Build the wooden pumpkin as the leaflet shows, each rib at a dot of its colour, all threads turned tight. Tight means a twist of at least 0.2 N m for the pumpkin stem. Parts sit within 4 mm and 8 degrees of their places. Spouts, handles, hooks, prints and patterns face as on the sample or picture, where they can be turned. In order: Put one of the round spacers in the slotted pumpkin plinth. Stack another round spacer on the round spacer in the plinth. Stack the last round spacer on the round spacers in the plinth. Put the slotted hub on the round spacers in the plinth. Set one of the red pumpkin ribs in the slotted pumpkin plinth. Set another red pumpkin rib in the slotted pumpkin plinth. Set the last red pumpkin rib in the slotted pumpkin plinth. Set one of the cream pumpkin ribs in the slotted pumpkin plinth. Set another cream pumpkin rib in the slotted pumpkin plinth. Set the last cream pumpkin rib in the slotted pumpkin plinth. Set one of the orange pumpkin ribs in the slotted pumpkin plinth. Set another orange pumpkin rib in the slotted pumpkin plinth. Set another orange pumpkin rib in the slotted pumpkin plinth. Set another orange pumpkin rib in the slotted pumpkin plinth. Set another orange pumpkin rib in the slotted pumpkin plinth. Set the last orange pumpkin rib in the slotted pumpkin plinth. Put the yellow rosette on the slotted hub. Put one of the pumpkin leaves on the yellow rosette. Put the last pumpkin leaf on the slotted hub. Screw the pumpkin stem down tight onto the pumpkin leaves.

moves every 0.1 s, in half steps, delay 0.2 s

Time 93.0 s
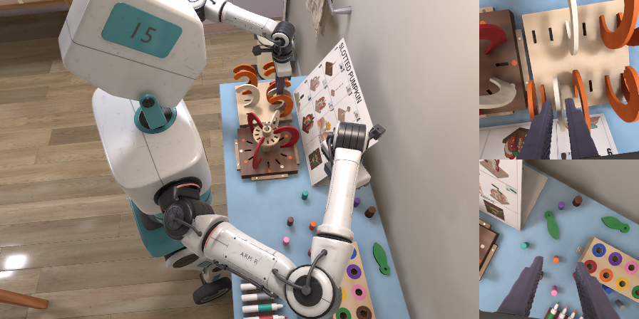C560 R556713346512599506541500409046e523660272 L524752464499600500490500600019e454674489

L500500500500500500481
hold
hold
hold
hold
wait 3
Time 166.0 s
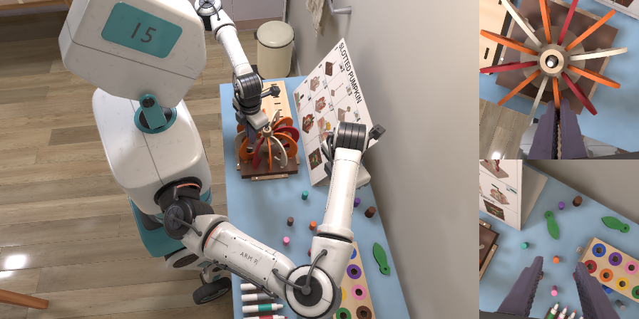C560 R556713346512599506541500409046e523660272 L496747409499600500556500417005e468672478

L500510500
L500510500
hold
hold
L500502500500500500514
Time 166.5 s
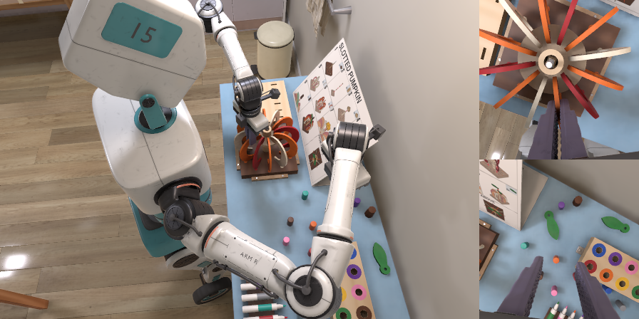C560 R556713346512599506541500409046e523660272 L496751408499600499556500417005e468674478

hold
hold
hold
hold
hold
hold
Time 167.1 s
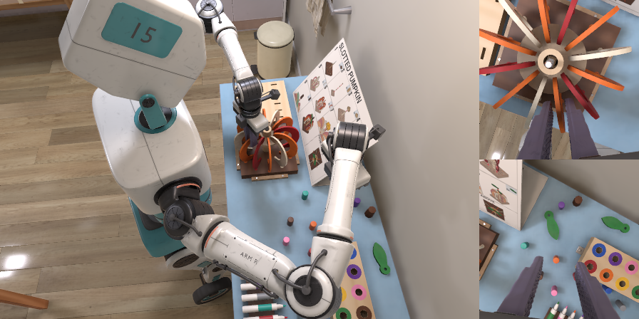C560 R556713346512599506541500409046e523660272 L496751408499600500556500417019e468674477

hold
hold
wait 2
R496510483500506500520 L500480500
R492522462499514502500 L500458500
R490532440499524502500 L500434500
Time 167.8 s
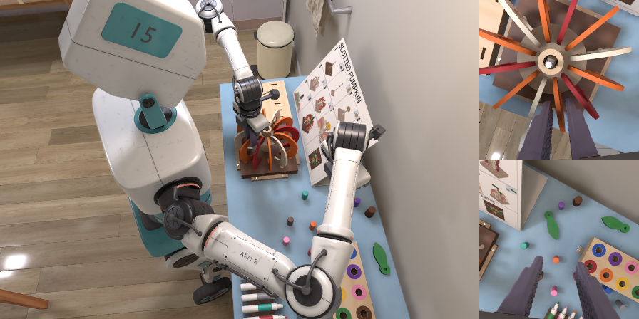C560 R556713346512599506541500409046e523660272 L496751408499600500556500417019e468674477

R487542425500530503500 L499418504
R484548415499532504500 L499424533501502498500
R484548412499534504500 L501440565503504497500
R484548415499534504500 L503454585503506497500
R483548414499534504500 L502464592504508495500e433488544
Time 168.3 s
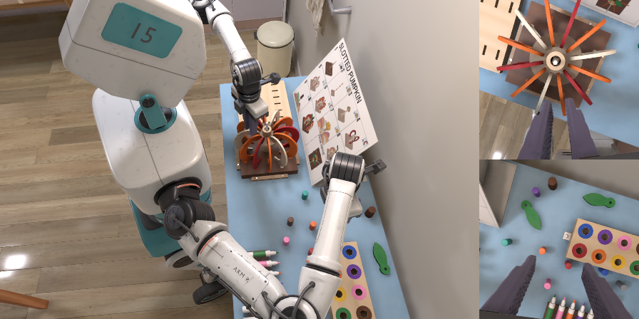C560 R552722329511599503519501402066e515668259 L496733411500600500555500417019e464665480

R483550414497534503500 L501468594504508495500
R483548414497534503500 L500472595505506497500
R483548414500534503500 L501474597505506497500
R483550414500534503500 L502474595505508494500
R483548414499534504500 L502474595505508494500
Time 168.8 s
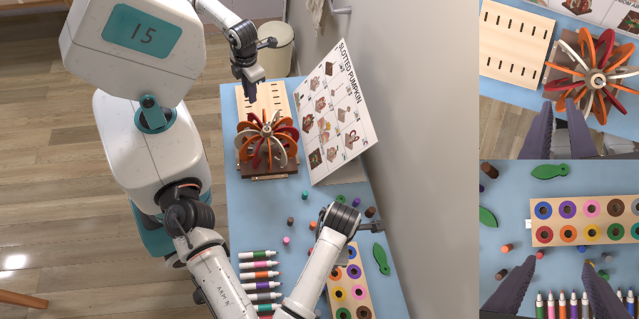C560 R548736305508600499485500401066e498681246 L497723437505600502550500413019e445664492

R484548415499534504500e436534481 L501474597504506495500
R486548413500534503500e435536485 L502476592504506495500
R486548413502534501500 L503478585504506495500
R483548414500536503500 L502482567504504495500
R484548415500536503500 L502488545503504497500
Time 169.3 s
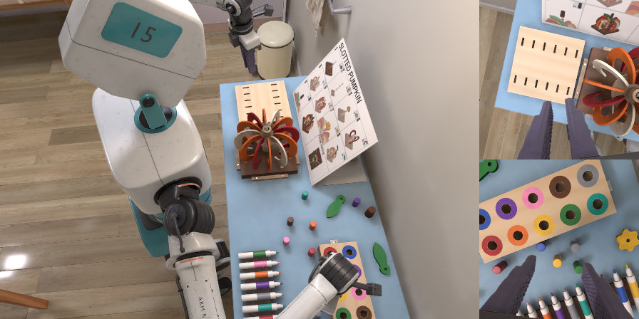C560 R543749281505600498454501411066e479691239 L498715463510599504544500410019e429666499

R484548415500534503500e456514497 L499494523
R484548415502532501500e459518500 L499498507
R485546418502532501500e467516502
R485544423502532501500e477512502
R488534441502524501500
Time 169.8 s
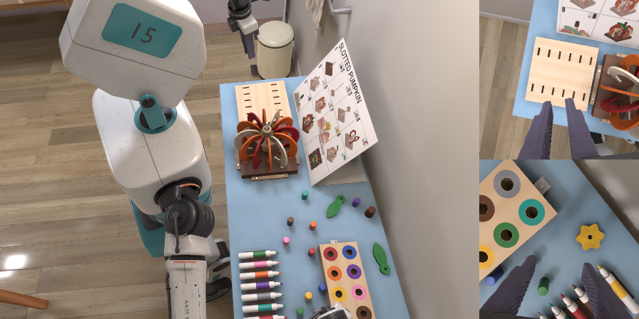C560 R538763257502600499427501431066e464695238 L498713474512599505541500409019e424668500

R492522460499516502500
R498510480
R499502494
R500500500500500500500
hold
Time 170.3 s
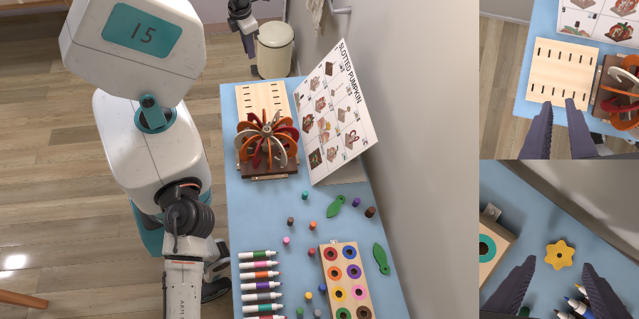C560 R535771243500600500415500447066e461697238 L498713474512599506541500409019e424667500

R500502500
R501514498
R501530498500502500500
R501544498e504506501
R500550500e503512503
R500544500
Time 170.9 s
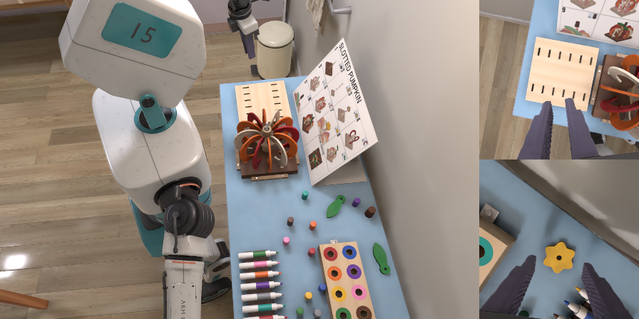C560 R535775242500600500415500448066e461697238 L498713474512599506541500409019e424667500

R500532500
R500518500
hold
hold
hold
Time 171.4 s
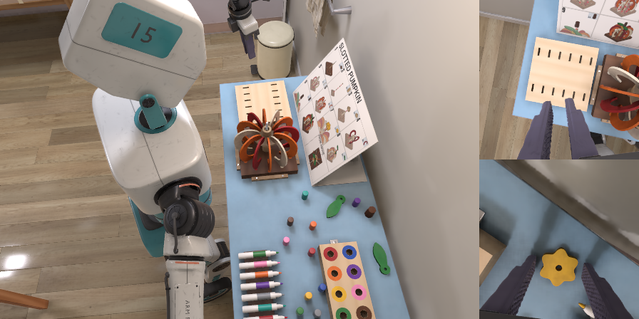C560 R535785242500600500415500448066e463698238 L498713474512599506541500409019e424667500

R500500500500502500460
R500500500500502500460
R500500500500500500460
hold
hold
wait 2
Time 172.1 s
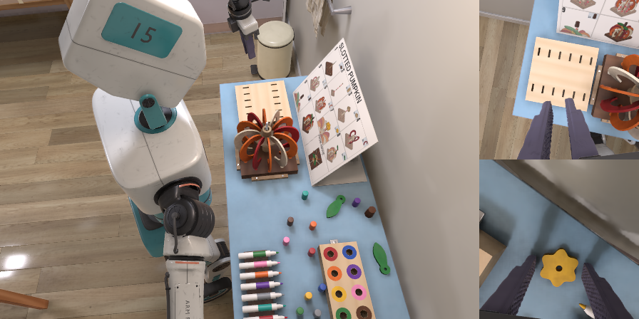C560 R535785242500600500414500448066e463698238 L498713474512599506541500409019e424667500

R500500500500500500460
R500500500500500500490
R500500500500500500490
R500500500500500500490
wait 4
R500478500
R500454500
R499428502e487500500
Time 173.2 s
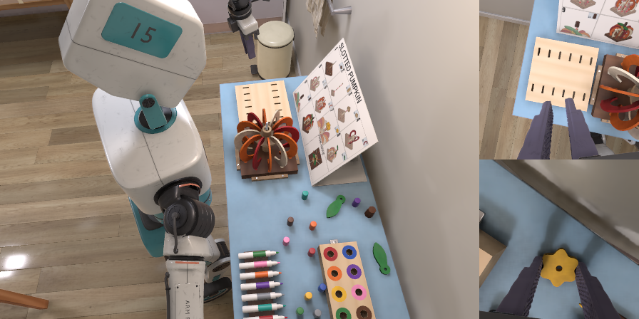C560 R535785242500600500414500448048e463698238 L498713474512599506541500409019e424667500

R499412507500500500500e487500500
R495414532500502500500e493496499
R492424561500504500500
R490440582500506500500
R486456592500508503500e518496500
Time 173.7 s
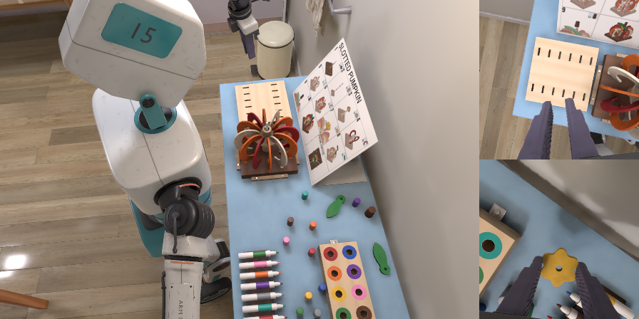C560 R535765245501600500414501449048e460697238 L498713474512599506541500409019e424667500

R487464598502508501500e526500500
R489470599502508501500e534494499
R487474601502508501500e541490500
R487474601502508501500e548488501
R486478602502508501500
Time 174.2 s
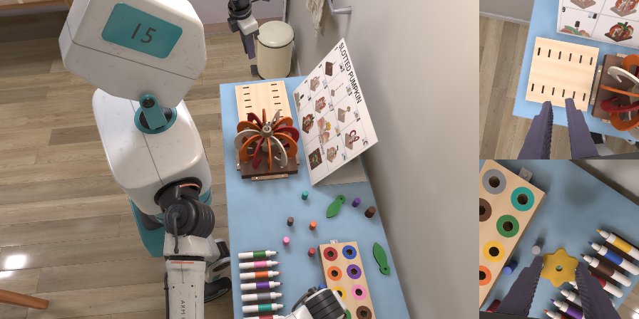C560 R532753270501600499411500455048e465695238 L498713474512599506541500409019e424668500

R488480604503508500500
R488480604503508500500
R486482602502508501500
R488484604502508501500
R488484604503508500500
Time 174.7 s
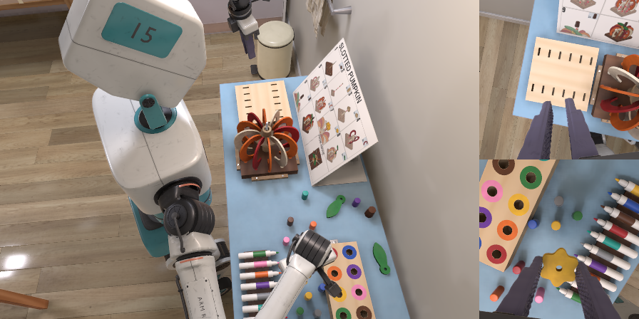C560 R528746299501600499407500462048e483688240 L498713474512599506541500409019e424667500

R486484605503508500500
R486484605503508500500e594446569
R489484605503508500500e587442579
R489484605503510500500e580446592
R488486606503510503500e571452597
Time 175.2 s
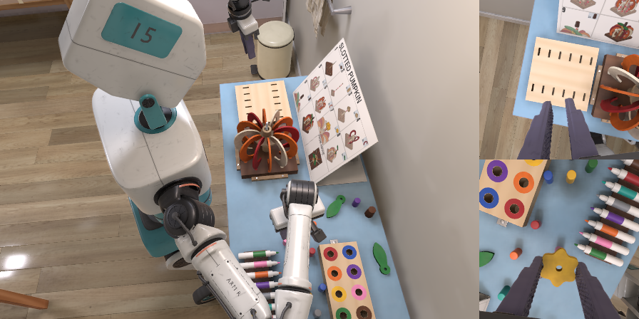C560 R524742327501600499405500469048e510674254 L498713474512599506541500409019e424667500

R489486605503508503500
R489484605503508500500
R488484606501508498500
R488484606503508500500
R488486604503508500500e519476603
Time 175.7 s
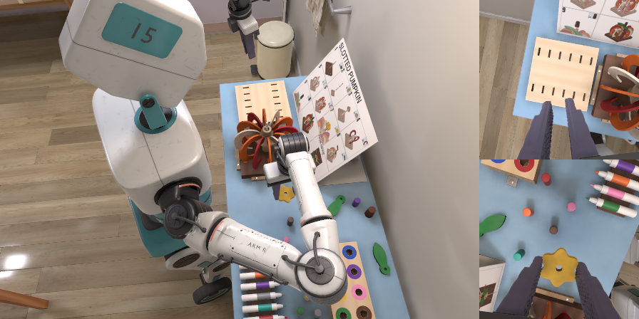C560 R521738356500600499403500477048e530662282 L498713474512599506541500409019e424667500

R488486604503508500500e510476604
R488484604503508500500
R488486604503508500500
R489486602501508498500
R489486599501508498500
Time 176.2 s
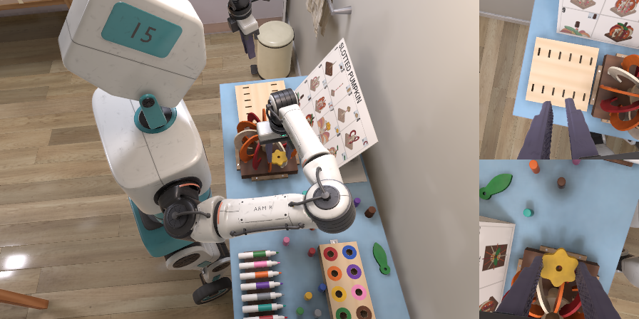C560 R518733385500600499401500485048e535655313 L498712474512599506541500409019e424667500

R488486594503506500500
R492490573503504500500
R495492550501504498500
R498496524
hold
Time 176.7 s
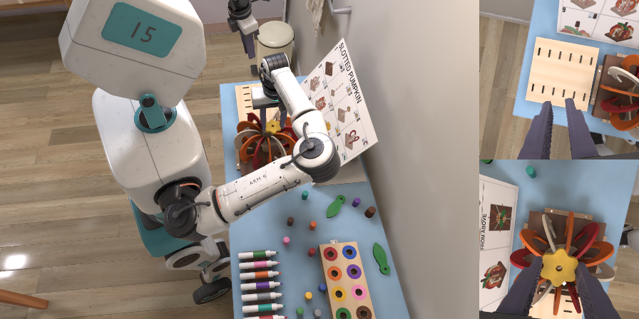C560 R514730411500600499400500491048e531655338 L498713474512599506541500409019e424667500

R501500498502500501500
hold
R499500502
R495504506
R490508512
